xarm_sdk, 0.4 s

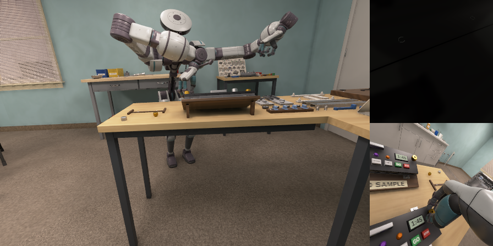R 640 -88 814, 2 -2 -100, 39 -92 3, 9, tips 22 42 153, 34 69 154, 8 72 154. L 522 570 1018, -1 1 -100, 33 94 0, 4, tips 25 -41 134, 26 -75 135, 9 -54 93. Base. Camera 1579 -406 969, -91 28 -31, 31 95 -5
right.set_servo_cartesian([640.0, -88.0, 814.3, 178.2, -0.8, 22.8])
right.set_gripper_position(64)
right.move_thumb(21.5, 41.6, 152.9)
right.move_index(33.6, 69.5, 153.8)
right.move_middle(8.0, 72.4, 153.7)
left.set_servo_cartesian([522.1, 569.9, 1018.0, 179.9, -0.6, 160.8])
left.set_gripper_position(26)
left.move_thumb(24.7, -40.7, 133.7)
left.move_index(26.5, -75.5, 135.4)
left.move_middle(8.7, -53.9, 92.6)
base.move(0.0, 0.0, 0.0)

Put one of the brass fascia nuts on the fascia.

right.set_servo_cartesian([639.1, -89.0, 813.5, 177.7, 0.1, -31.1])
right.set_gripper_position(0)
right.move_thumb(23.4, 72.3, 140.8)
right.move_index(30.7, 56.0, 148.2)
right.move_middle(7.5, 56.3, 146.0)
left.set_servo_cartesian([521.2, 569.9, 1018.3, 180.0, -0.5, 160.9])
left.move_thumb(24.6, -40.5, 133.7)
left.move_index(26.1, -75.5, 135.4)
left.move_middle(8.6, -54.5, 92.4)
base.move(-0.2, 0.2, 0.0)
